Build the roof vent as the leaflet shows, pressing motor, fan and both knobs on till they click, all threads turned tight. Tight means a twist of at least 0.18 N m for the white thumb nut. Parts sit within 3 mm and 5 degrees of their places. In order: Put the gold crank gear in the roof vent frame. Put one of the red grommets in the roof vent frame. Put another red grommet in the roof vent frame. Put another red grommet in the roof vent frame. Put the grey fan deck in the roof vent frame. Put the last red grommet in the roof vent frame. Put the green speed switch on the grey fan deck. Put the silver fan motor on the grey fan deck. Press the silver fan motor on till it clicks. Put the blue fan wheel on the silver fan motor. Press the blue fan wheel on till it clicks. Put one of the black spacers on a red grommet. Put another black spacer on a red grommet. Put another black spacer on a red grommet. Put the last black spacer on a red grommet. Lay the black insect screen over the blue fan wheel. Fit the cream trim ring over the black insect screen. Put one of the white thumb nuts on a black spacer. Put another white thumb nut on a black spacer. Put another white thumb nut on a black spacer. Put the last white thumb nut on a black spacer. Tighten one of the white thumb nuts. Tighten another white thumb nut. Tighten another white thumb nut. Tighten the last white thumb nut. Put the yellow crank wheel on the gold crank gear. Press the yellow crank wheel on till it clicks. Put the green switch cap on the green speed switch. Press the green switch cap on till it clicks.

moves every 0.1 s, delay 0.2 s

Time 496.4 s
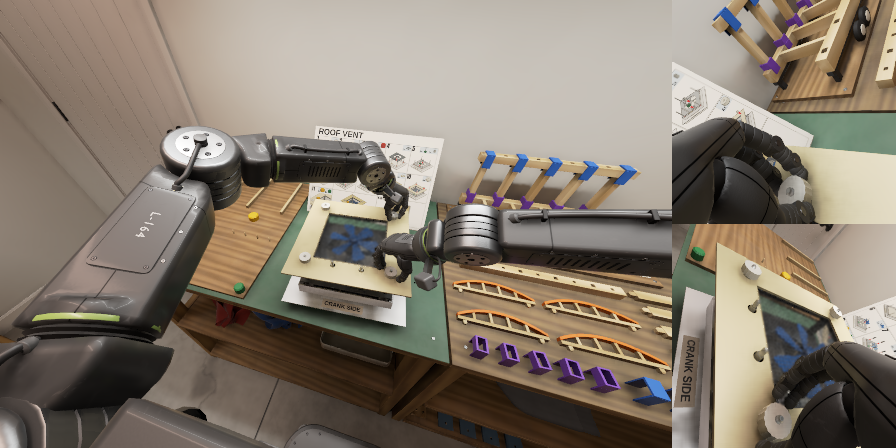C543 R527599321500600500436500577034t512516604i520562605m505563606r492534556l482533550e606534270 L537599367501600500420501440014t517477604i527450605m505451604r492465547l482465543e451541324

hold
hold
hold
R500500499500500500500i500501500 L499500499
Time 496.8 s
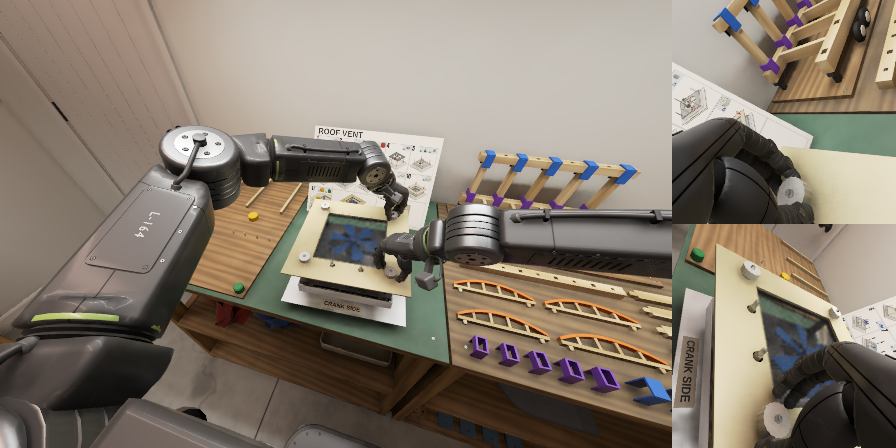C543 R527599321500600500436499577035t513516605i520566606m505563606r492534556l482533550e606534269 L537599367501600500420501440016t516477604i519448606m504450605r492464547l482465543e450541323

Ri501500500 Lt492468485i497520491
Ri500499500
R499500499i500498500
Rt500500499i499497499
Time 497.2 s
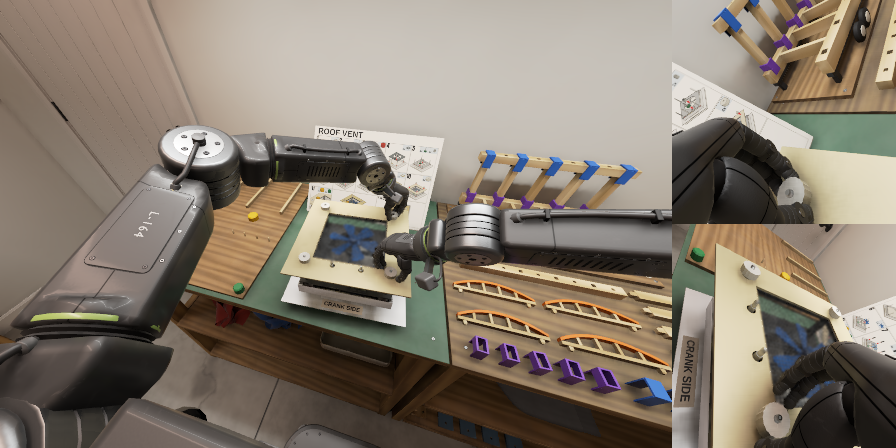C543 R527599320500600500436500577035t513516605i521566606m505563606r492534556l482533550e606534269 L537599367501600500420501440016t516477604i515447606m504451604r492464547l482465543e450541323

Ri500497499 Lt491468485i503522491m500511494
Rt500497500i500501500m500503500 L500500499500499500500t495479492i503517494m500508496
Ri500502500 L500500499500496501500t498495499i501503499m500502499
Rt500497500 L500500500499491501500t501500500i499499500m500499500
L499500499499488501500t500501500i498498500m500498500
